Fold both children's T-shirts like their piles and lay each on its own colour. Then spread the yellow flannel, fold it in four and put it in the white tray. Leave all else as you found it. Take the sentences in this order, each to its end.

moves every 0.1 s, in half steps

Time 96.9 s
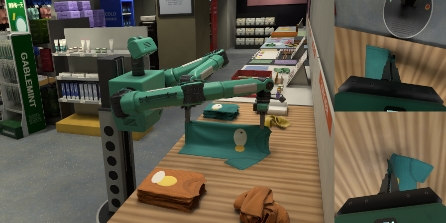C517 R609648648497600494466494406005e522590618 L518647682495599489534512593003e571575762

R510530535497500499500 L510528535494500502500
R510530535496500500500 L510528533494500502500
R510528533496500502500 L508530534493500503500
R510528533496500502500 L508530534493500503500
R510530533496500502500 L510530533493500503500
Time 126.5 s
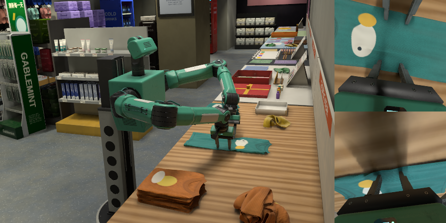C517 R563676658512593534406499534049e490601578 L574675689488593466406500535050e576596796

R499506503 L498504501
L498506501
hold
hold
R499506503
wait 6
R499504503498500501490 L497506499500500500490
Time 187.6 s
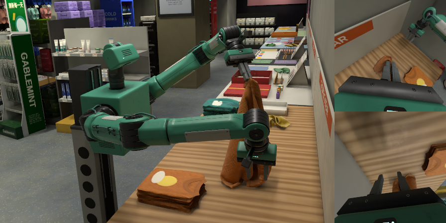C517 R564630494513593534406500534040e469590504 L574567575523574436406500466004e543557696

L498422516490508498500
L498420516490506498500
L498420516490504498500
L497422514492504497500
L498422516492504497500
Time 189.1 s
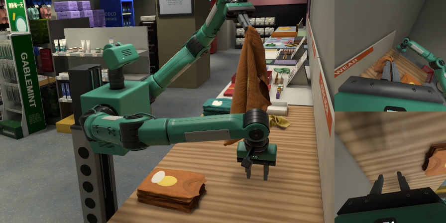C517 R564630494513593534406500534040e469590504 L574519583518558421403500477004e534546692

L498488505
hold
hold
hold
hold
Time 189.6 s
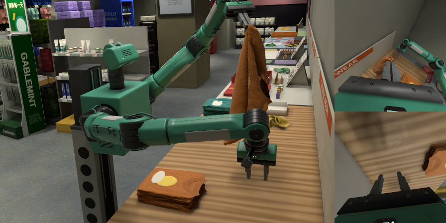C517 R564630494513593534406500534040e469590504 L574518583518558421403500477004e534546692

hold
hold
L496498506
hold
hold
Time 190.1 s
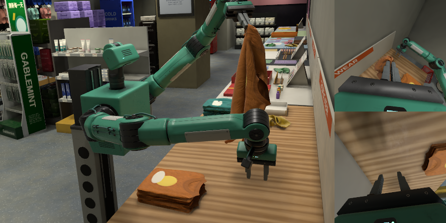C517 R564630494513593534406500534040e469590504 L574518583518558421403500477004e534546692

hold
hold
hold
hold
hold
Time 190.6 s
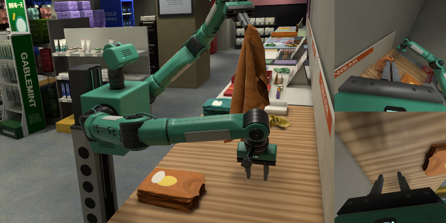C517 R564630494513593534406500534040e469590504 L574518583518558421403500477004e534546692

hold
hold
hold
hold
hold
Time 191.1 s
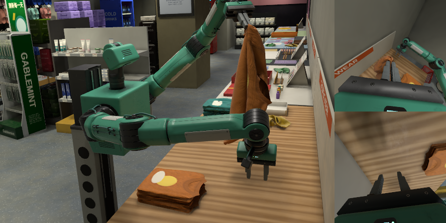C517 R564630494513593534406500534040e469590504 L574518583518558421403500477004e534546692

hold
hold
hold
hold
hold
hold
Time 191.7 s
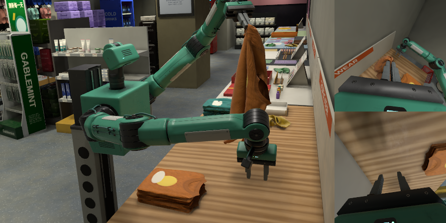C517 R564630494513593534406500534040e469590504 L574518583518558421403500477004e534546692

hold
hold
hold
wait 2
L499502509
L503508516500502500500
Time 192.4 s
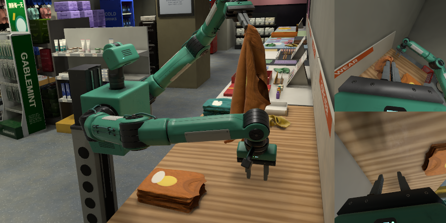C517 R564630494513593534406500534040e469590504 L574518584518558421403500477004e534546693

L504514524500504500500
L505518528502504499500
L505524533502504499500
L507528538503506501500
L508532544503506501500e517522541
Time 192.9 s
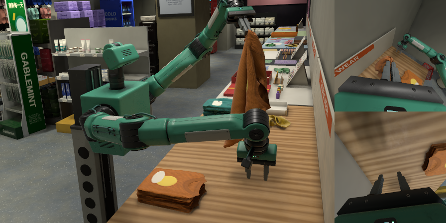C517 R564630494513593534406500534040e469590504 L576524591515560421402501481004e538550701

L510538548503506501500e517524545
L510544554503508501500
L512546560504510500500
L514550564504508500500
L514556568504508500500
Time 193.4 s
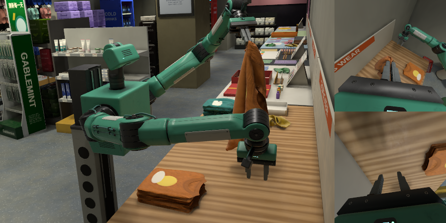C517 R564630494513593534406500534040e469590505 L579535603510562422401501487004e543558716

L513558571507508501500
L514558570507508501500
L514558568506508499500
L512558569506508499500
L512558569505508502500
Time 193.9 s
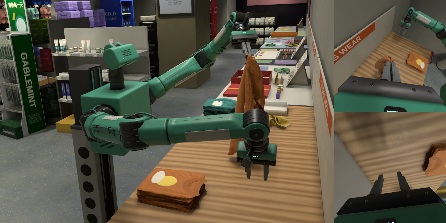C517 R564630494513593534406500534040e469590505 L584553623505567426400501495004e546570732

L513560571505506502500
L514560570506506499500e497536549
L514560568506508499500e492534549
L511558567506508499500
L511562567507508501500
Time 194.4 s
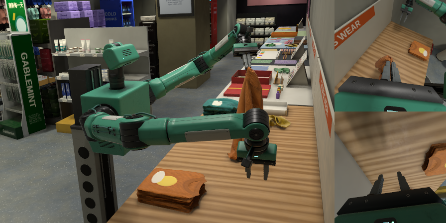C517 R564630494513593534406500534040e469590504 L588570641500570429400501501004e544580747

L513560566507508501500
L513562566506508499500
L513560566506508499500
L513562566504506500500
L512562564504506500500
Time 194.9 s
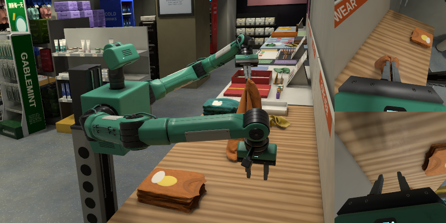C517 R564630494513593534406500534040e469590504 L592587659495574433400501508004e541591758

L512562564506508499500
L512562564506508499500
L513564562506506499500e485520526
L513564562508506499500
L513564562508508499500
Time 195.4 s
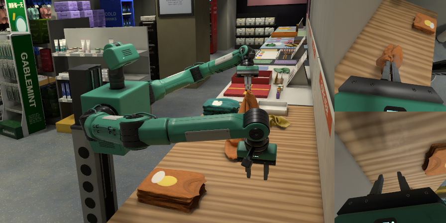C517 R564630494513593534406500534040e469590504 L596603674492577437401501514004e536598767

L513564562506508499500
L512566560506508499500
L512566560506506498500
L512566560507506497500
L512566560508508499500
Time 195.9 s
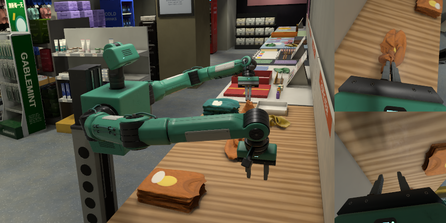C517 R564630494513593534406500534040e469590505 L601624693489581443402501521004e532605773

L512566558506508499500
L512566558506506498500
L511566556506506498500e494510507
L511562552506506499500
L510556550506506499500
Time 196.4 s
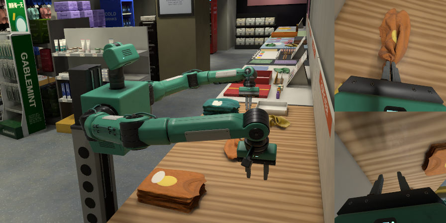C517 R564629494513593534406500534040e469590505 L605642708486585448404501528004e529609776

L510552544506506498500
L508548540506504498500
L506540534506504498500
L504534531504504498500
L505530526
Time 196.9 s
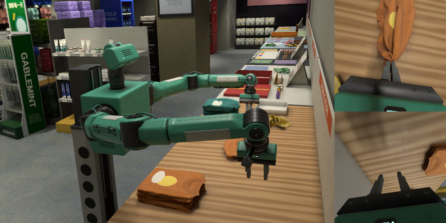C517 R564629494513593534406500534040e469590505 L608655718485587453405501532004e528612777

L504526520504502498500
L502518514
L500512511502502499500
L499506507
hold
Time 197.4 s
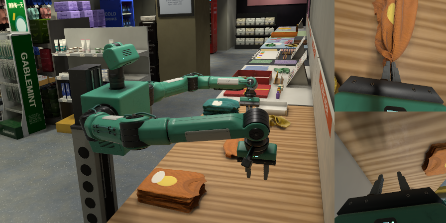C517 R564629494513593534406500534040e469590505 L609660722484588454406501533004e528613776

hold
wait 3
L498496496
L498496494
L498496496
hold
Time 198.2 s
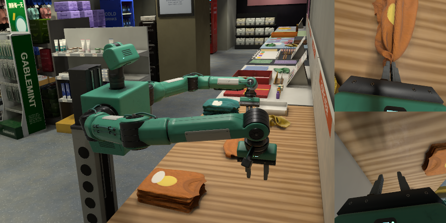C517 R564630494513593534406500534040e469590505 L609660722484588455406501533004e529613776

hold
R497498514
R497500529
R495500550
R496502567
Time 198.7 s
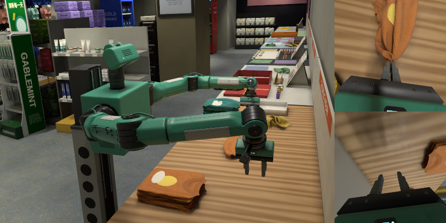C517 R564630502513593534406500534040e467590503 L609660722484588455406501534004e529613776

R496502582
R497502590
R497500595500498500500
R496500593e507490506
R495502591e508488508
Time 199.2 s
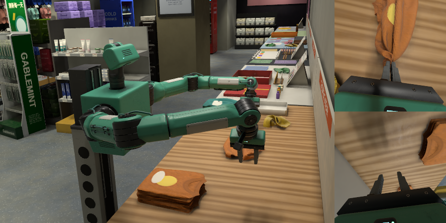C517 R564631527512593534406500533040e464588502 L609660722484588455406501534004e529613776

R496502593
R496502593
R497500595
R496502593
R497502590
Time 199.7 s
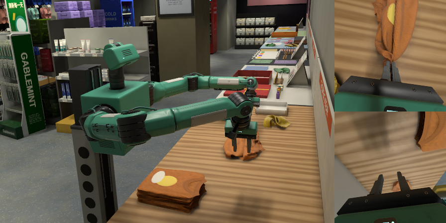C517 R564632552512593534406500533040e467586505 L609660722484588455406501534004e529613776

R497502584e526488521
R496502573
R496500556
R495500535
R498498516
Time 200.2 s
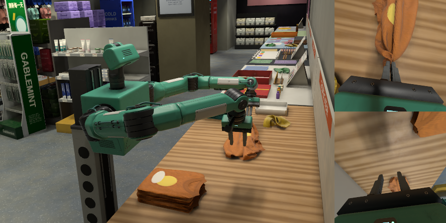C517 R563632568512593534406500533040e472584509 L609660722484588454406501534004e529613776

hold
R497498499
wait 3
R497500497
R498500494
hold
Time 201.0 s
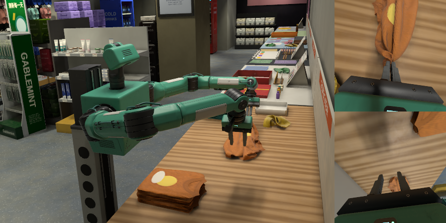C517 R564632568512593534406500533040e472584509 L609660722484588454406501533004e529613776

hold
hold
L490506502502500499500
L482516503504500500500
L476524506506500499500
L473530509507500497500
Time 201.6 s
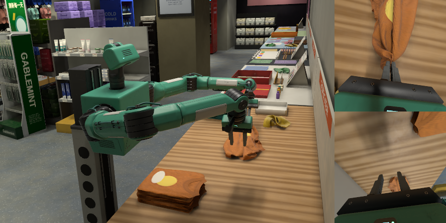C517 R564632568512593534406500533040e472584509 L606663723485589457406500533004e527614778

L472532510509500496500
L472530510507500497500
L475526506508500499500
L481520506
L490510502504500498500
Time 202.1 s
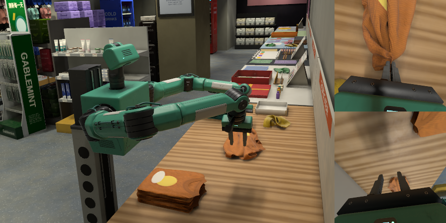C517 R564632568512593534406500533040e472584509 L600672725486592463406499533004e522615782

L496502500
hold
hold
R501502508 L497496499500500500536
R506504519
